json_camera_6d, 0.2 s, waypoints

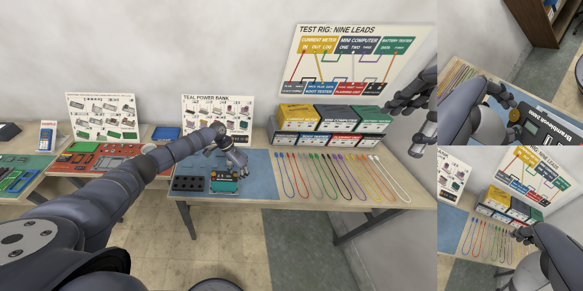R 316 -33 285, 0 70 71, 34 -67 66, 96, tips 15 -12 123, 21 106 124, 4 106 125, -13 107 122, -28 104 102. L 76 127 744, 1 70 71, -84 -38 38, 31, tips 14 -25 124, 23 -67 125, 7 -74 126, -10 -40 65, -21 -39 59. Base. Camera 740, 0 -70 -71
{"right": {"position": [0.316, -0.033, 0.285], "rotation": [-0.939, -0.245, 0.241, 0.343, -0.670, 0.658], "gripper": 0.096, "thumb": [0.015, -0.012, 0.123], "index": [0.021, 0.106, 0.124], "middle": [0.004, 0.106, 0.125], "ring": [-0.013, 0.107, 0.122], "little": [-0.028, 0.104, 0.102]}, "left": {"position": [0.076, 0.127, 0.744], "rotation": [-0.542, 0.600, -0.588, -0.840, -0.383, 0.384], "gripper": 0.031, "thumb": [0.014, -0.025, 0.124], "index": [0.023, -0.067, 0.125], "middle": [0.007, -0.074, 0.126], "ring": [-0.010, -0.040, 0.065], "little": [-0.021, -0.039, 0.059]}, "base": [0.000, 0.000, 0.000]}

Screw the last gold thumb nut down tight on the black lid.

{"right": {"position": [0.316, -0.033, 0.285], "rotation": [-0.939, -0.245, 0.241, 0.343, -0.670, 0.658], "gripper": 0.096, "thumb": [0.015, -0.012, 0.123], "index": [0.021, 0.106, 0.124], "middle": [0.004, 0.106, 0.125], "ring": [-0.013, 0.107, 0.122], "little": [-0.028, 0.104, 0.102]}, "left": {"position": [0.076, 0.126, 0.743], "rotation": [-0.541, 0.602, -0.588, -0.841, -0.382, 0.383], "gripper": 0.027, "thumb": [0.015, -0.026, 0.124], "index": [0.024, -0.068, 0.125], "middle": [0.007, -0.069, 0.125], "ring": [-0.010, -0.040, 0.067], "little": [-0.021, -0.039, 0.060]}, "base": [0.000, 0.000, 0.000]}
